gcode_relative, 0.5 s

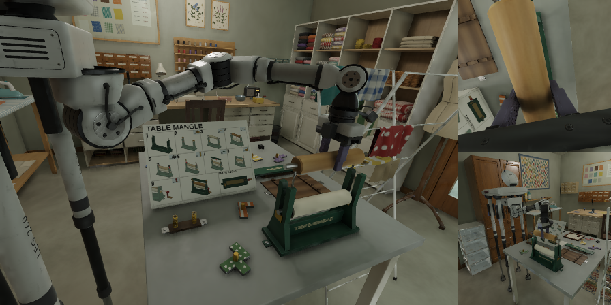R 811 -111 251, 0 0 -100, 3 -100 0, 47. Base. Camera 341 -529 500, 34 86 -39, 94 -34 6

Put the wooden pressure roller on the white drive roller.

G91 G1 X0.4 Y-0.3 Z-51.6 A0.0 B0.0 C0.0 S37.6
